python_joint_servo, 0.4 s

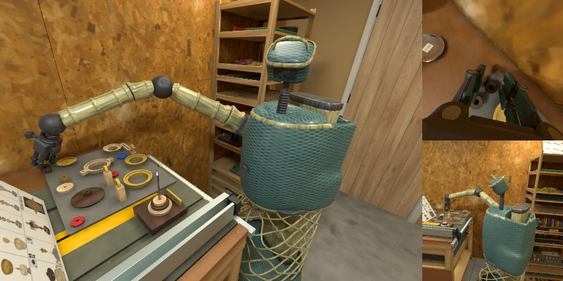R joints 119 16 33 57 -69 -55 66, 1083 -295 928, 45 -31 -84, -56 -83 0, 40. Torso joints 474. Base. Camera 658 668 1401, -34 -84 -41, -93 36 4
arm.servo_j([2.075, 0.275, 0.572, 0.990, -1.207, -0.960, 1.154])
arm.gripper.move(0.040)
torso.move(0.474)
base.move(0.000, 0.000, 0.000)

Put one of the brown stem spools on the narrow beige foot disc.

arm.servo_j([2.072, 0.275, 0.572, 0.989, -1.208, -0.957, 1.155])
